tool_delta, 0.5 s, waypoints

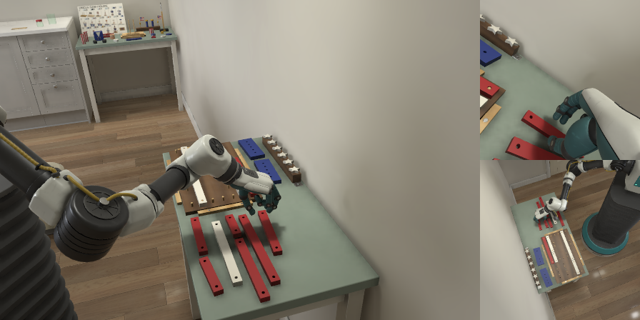R 27 599 809, 11 99 2, 97 -11 20, 26, tips 15 26 125, 23 67 126, 6 68 126, -10 41 66, -22 39 59. Base. Camera 663, -2 49 87, 100 4 0

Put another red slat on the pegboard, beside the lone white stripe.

R472514522500500502499t500500500i500501500m500501500r500500499l500500500
